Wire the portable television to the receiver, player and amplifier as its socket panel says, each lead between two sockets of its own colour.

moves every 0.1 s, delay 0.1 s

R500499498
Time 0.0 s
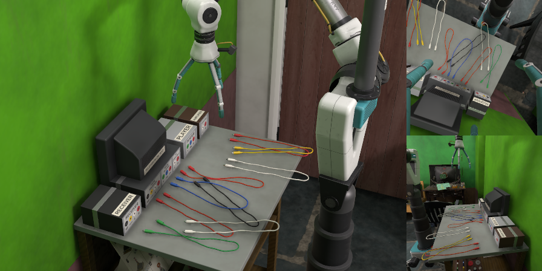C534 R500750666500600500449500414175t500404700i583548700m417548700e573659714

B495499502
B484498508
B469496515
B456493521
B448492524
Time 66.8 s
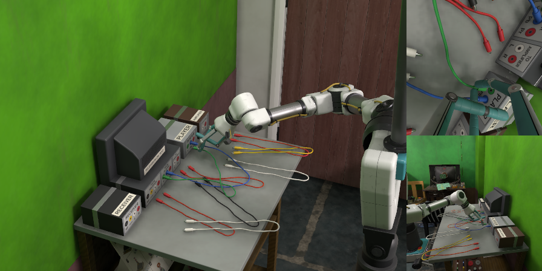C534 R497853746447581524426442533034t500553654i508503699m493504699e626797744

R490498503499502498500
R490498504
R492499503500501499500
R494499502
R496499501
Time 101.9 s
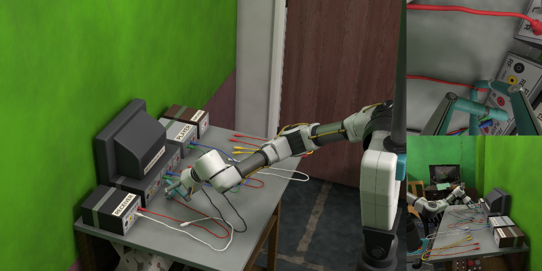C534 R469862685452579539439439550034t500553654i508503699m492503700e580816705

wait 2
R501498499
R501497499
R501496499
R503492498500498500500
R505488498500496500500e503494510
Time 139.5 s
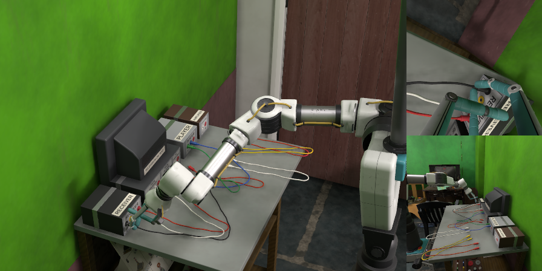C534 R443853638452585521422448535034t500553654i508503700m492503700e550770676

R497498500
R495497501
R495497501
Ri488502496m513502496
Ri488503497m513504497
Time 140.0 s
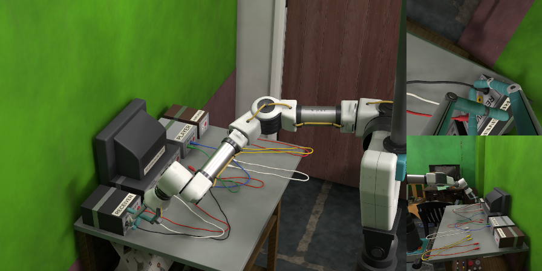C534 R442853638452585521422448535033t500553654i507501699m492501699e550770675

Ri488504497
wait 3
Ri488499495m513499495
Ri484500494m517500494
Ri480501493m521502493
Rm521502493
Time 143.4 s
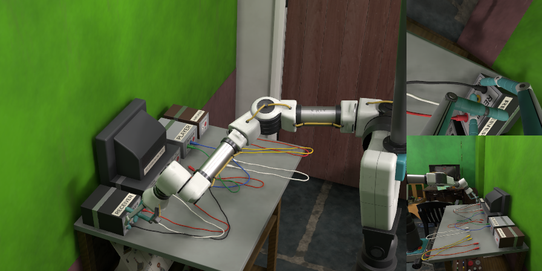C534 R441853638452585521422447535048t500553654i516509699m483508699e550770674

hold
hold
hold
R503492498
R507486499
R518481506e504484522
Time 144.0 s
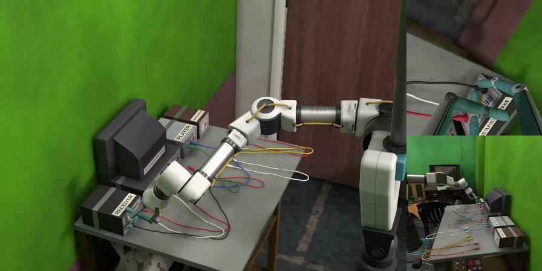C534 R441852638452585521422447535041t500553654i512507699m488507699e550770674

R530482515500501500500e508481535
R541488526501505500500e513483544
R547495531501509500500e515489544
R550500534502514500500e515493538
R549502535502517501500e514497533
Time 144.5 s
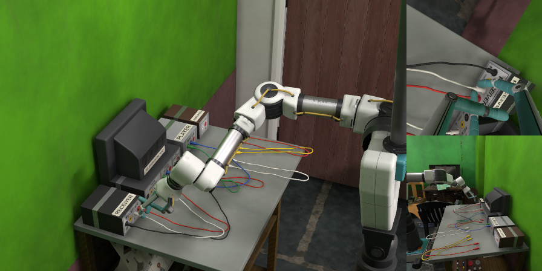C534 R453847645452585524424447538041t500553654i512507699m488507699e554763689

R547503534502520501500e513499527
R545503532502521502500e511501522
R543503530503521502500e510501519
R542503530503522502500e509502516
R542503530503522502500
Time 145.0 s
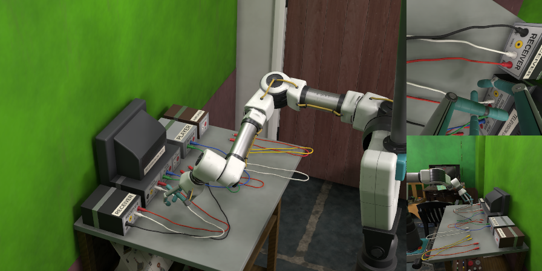C534 R474848661459583538439444555041t500553654i512507699m488507699e560762701

R542502531503522501500
R544503532503521501500
R545503534503520501500e515503523
R545502534502518502500e516502523
R542501532502515501500e517501523
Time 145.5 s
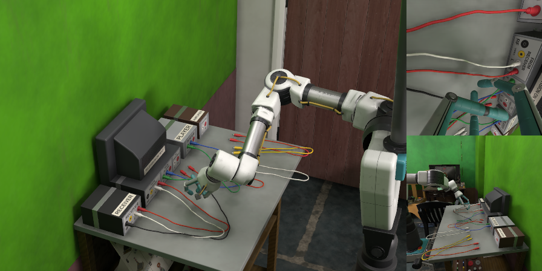C534 R493850676471580552460440569041t500553654i512507699m488507699e565764710

R533501525501510501500e515501519
R524501517501506500500
R514500509
hold
hold
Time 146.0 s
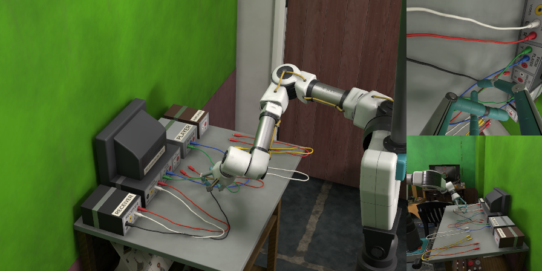C534 R507851687477579557471439574041t500553654i512507699m488507699e571764718

hold
hold
Ri491495499m509495499
hold
R500499499
hold
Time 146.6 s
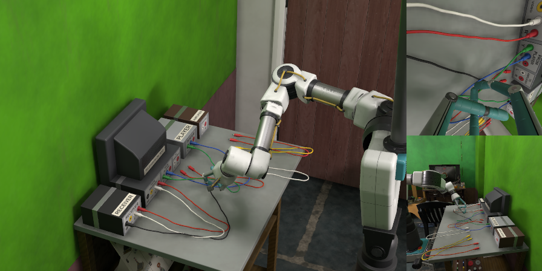C534 R507850687478579557471439574031t500553654i505503699m495502699e571764718

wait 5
R499505499
R498512499
R497522500
R497528500
R499527499
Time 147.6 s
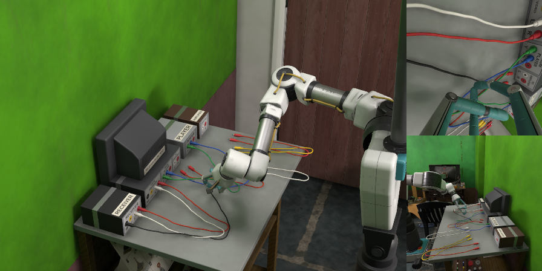C534 R506854687478579557471439574030t500553654i505503699m495502699e571766717

R500520498
R502510494500499500500e498505497
R505503488e497501496
R508501480500498500500m502498499e495501494
R511501474500497500500e493503491
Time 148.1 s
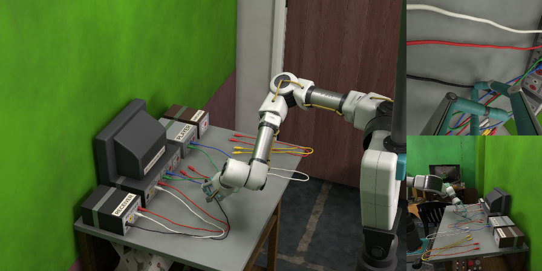C534 R506862686477579557471438573032t500553654i505504699m495504699e570771715

R514501471500497500500i496496498
R515501469500497500500i494493497m504494497
R515501468500497500500i493491496m506491496
R515501469500497499500i491489495m506492496
R514501473i491489495m505495498
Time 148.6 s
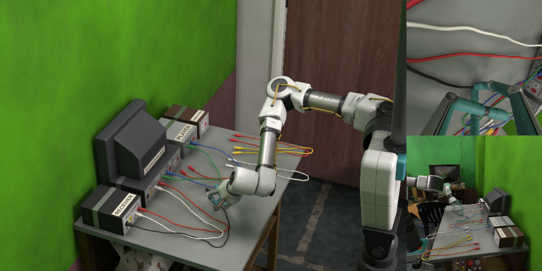C534 R511862675475578557469438572029t500553654i503503698m495503698e566772711

R512500479499498499500m507495498
R508496486m509496498e497497496
R504490493i492492497m505498499
R499481504i495497498m503500499
R495474515i498504500m502502499
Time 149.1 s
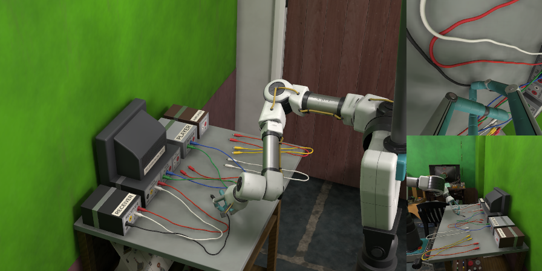C534 R515861667474579556466439571030t500553654i503495697m495500699e564773708

R492473526i504509502
R490477531i504508503
R491483527
R493488520e509488511
R496493510e505492506
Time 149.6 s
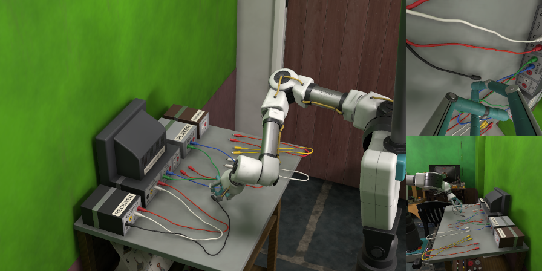C534 R511852677474579555466439572030t500553654i503499697m495505699e569766715

hold
hold
hold
Ri507507501m494503501
hold
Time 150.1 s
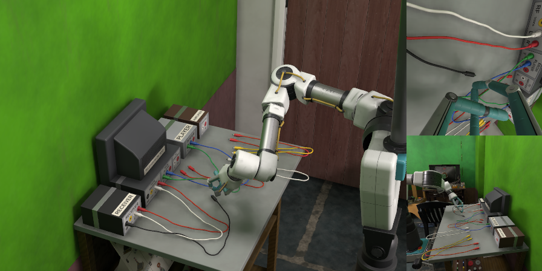C534 R510850680474579555466439571030t500553654i504500698m495504699e570764716

Ri506505501
hold
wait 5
R500505498500498500500
R500512496500496500500
R500522495500495500500
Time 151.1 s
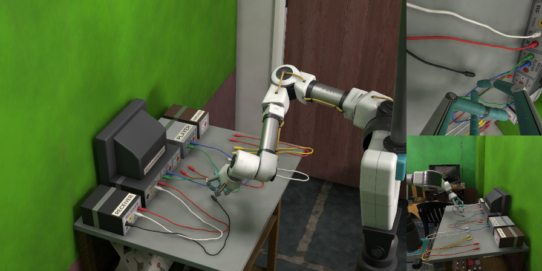C534 R510850680474579555466439571040t500553654i511506699m489507700e570764716

R500528494501495500500
R500526495
R500519496
R501511498500499500500
R501504499e501500501
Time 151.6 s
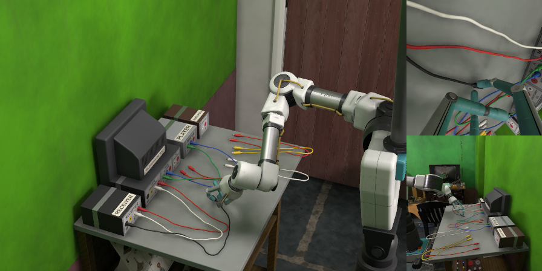C534 R510860678471579554462438569040t500553654i511506699m489507700e569771715

hold
hold
hold
Ri493496499m507495498
hold
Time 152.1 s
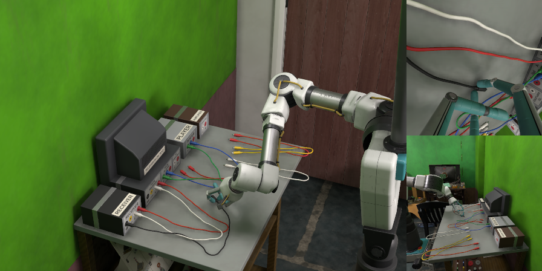C534 R510862678470579554461438569040t500553654i511506699m489507700e569771715

Ri493496498m507496498
Ri492496497m508497498
Ri490496497m509497498
Ri489497496m510498497
Rm512498496
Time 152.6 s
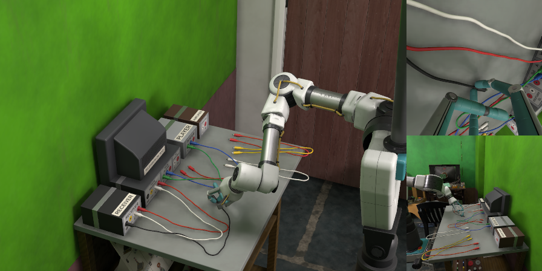C534 R510862678470579554461438569034t500553654i508503699m492503699e569771715

Ri488498496m513499496
Ri488499496m513500496
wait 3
R500499499
R500498499
R500497499
R500495499
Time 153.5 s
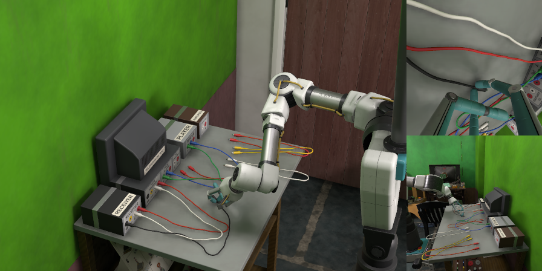C534 R510862678470579554461439569035t500553654i508504699m492504700e569771715

R500489499
R499482499500499500500
R495471498500496500500
R488464496500492500500e504476506
R475469494500487500500e502477503
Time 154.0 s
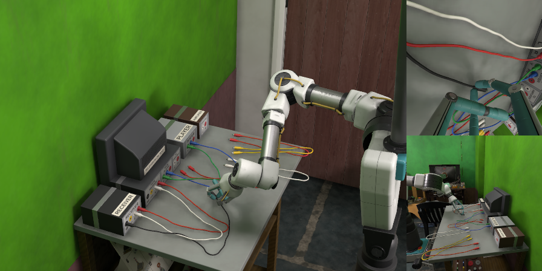C534 R509856678470579553460439568035t500553654i508504699m492504700e570768716

R463480492499482500500e501483501
R456491491499479499500e500490500
R455496491499477499500e501494501
R455497491499477500500e501496501
R456498492499477500500e501498501
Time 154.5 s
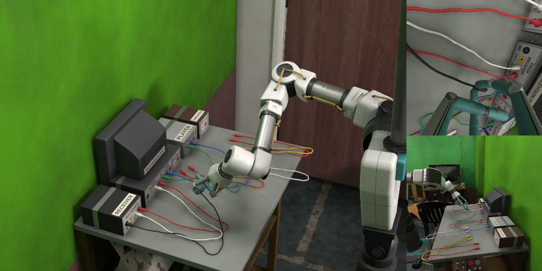C534 R493849675458580543444440557035t500553654i508504699m492504700e570761716

R454499492499477500500e500499500
R452501492499478500500e497500496
R452504493500483500500e493505491
R456507494500488500500e490510488
R466510497500493500500e491512489
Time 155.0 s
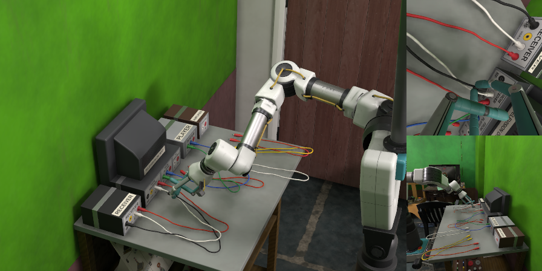C534 R473849671448581528428441537035t500553654i508504699m492504700e569760715

R477510499e493510491
R488505500
R496502499
hold
hold
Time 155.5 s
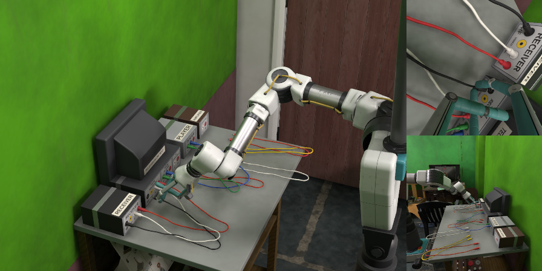C534 R463853670446581524426441532035t500553654i508504699m492504700e566763711

hold
R497499500499501499500
R494499502499502498500
R491498503498502496500
R491498503498502496500
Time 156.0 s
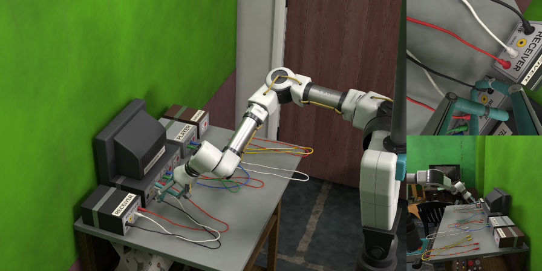C534 R461853671448582524426442534035t500553654i508504699m492504700e565763710

R492498502499502497500
R494498501
R496499501
R497499501
R498499501
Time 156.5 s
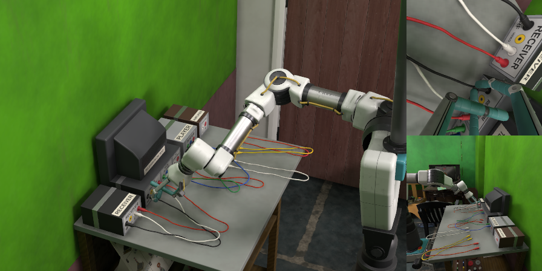C534 R459853672451584524424446536035t500553654i508504699m492504700e564763708

hold
hold
hold
hold
R497499500
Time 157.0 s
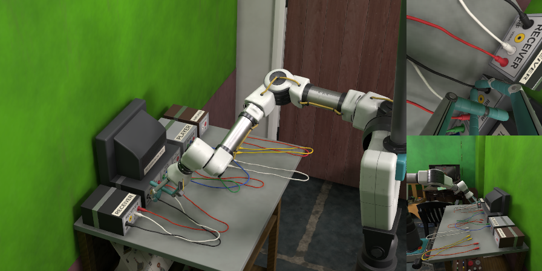C534 R458853673451584524424445536034t500553654i508503699m493504699e564763708

R496498501
R496498501
R497498501i488501497m512502497
Ri488502497
Ri488503497
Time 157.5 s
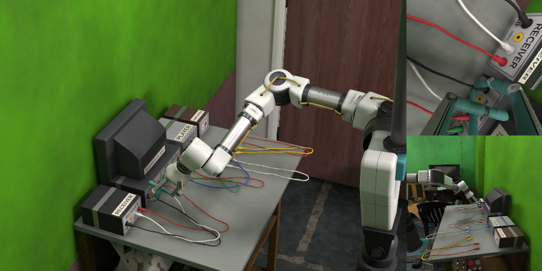C534 R457853673451584524424446536033t500553654i508501699m493501699e563763707

hold
hold
Ri487499495m512498495
Ri482499494m516498494
Ri480501493m519499493
Ri479502493m521502493
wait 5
R495498503
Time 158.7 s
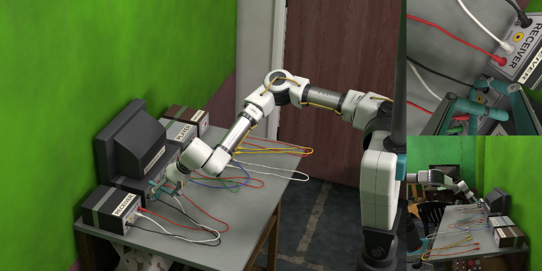C534 R457853673451584524424446536033t500553654i508500699m492501699e563763707

R491497505e498499496
R486496507e497499494
R484495508i479504494m520503494e497498494
R486496507i480506494m520504494
R490497506i482510496m519509496
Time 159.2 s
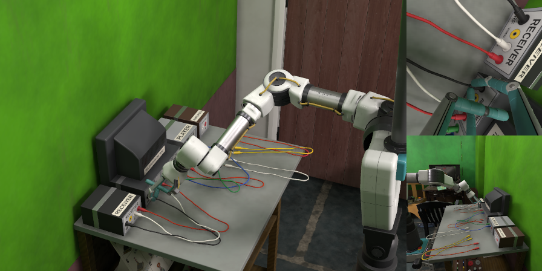C534 R454852674452584524424446536035t500553654i508494697m492495697e562763706

R498499502
R504500499
R508501497
R508501496
R506500497
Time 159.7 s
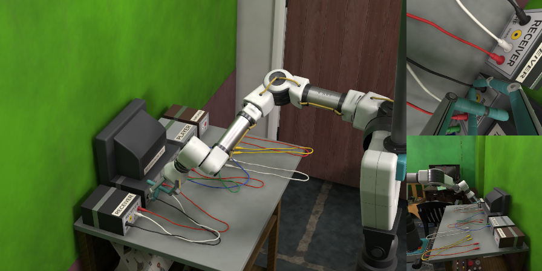C534 R455853674451584524424446536033t500553654i508499698m493499698e563763706

hold
hold
hold
Ri503501500m495503500
Ri504502500m491505500
Ri506503500m488507500
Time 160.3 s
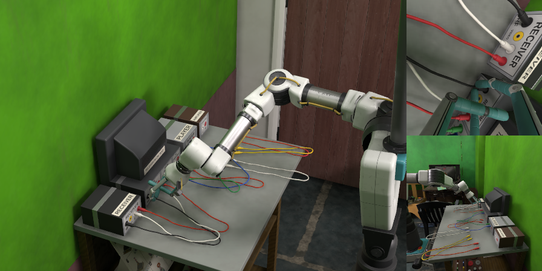C534 R457853673451584524424445536036t500553654i509504699m493505699e563763707

Ri505504500m492505500
Ri501501500m501499500
Ri498500500m505496500
Ri497499500m505496500
hold
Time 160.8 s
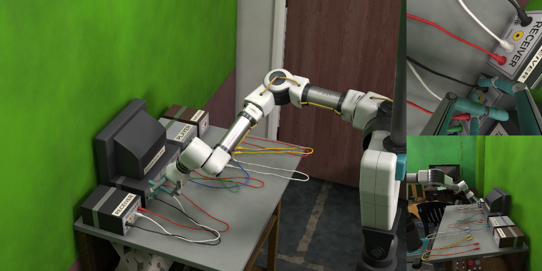C534 R457853674451584524425445536044t500553654i514507699m486509699e563763707

hold
hold
R503492498
R507486499
R517480507
R527480519e521484528
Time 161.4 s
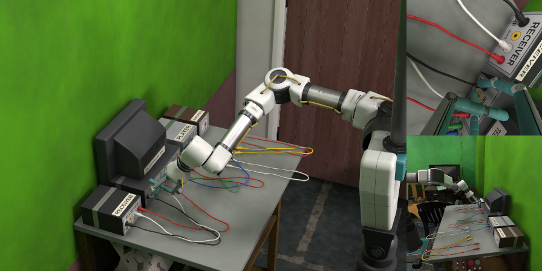C534 R458850673451584524425445536041t500553654i512506699m488507699e564762708

R536485532500498501500e531486539
R541492541500496501500e539491545
R543496545500495501500e547494548
R543498546500494500500e550497546
R543499546500493501500e553498543
